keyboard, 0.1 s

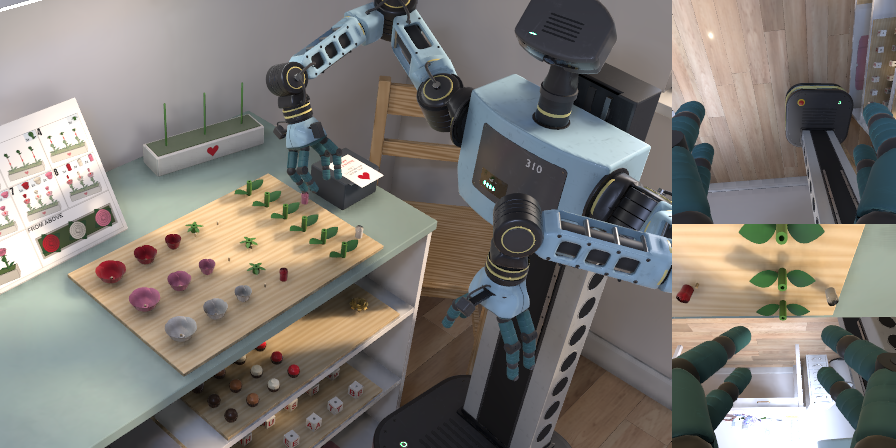R 49 1049 1524, 37 87 -34, 68 0 73, 51, tips 19 -32 132, 19 35 132, -19 35 132, -19 -35 132. L 304 926 948, 0 100 0, -65 0 76, 112, tips 19 66 131, 19 -66 131, -19 -66 131, -19 66 131. Base. Camera 2012, 5 61 79, 100 -8 0

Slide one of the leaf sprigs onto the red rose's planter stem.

R> d2 f4 s2 q1 x21 thumb 0 4 0 index 0 -4 0 middle 0 -4 0 ring 0 4 0
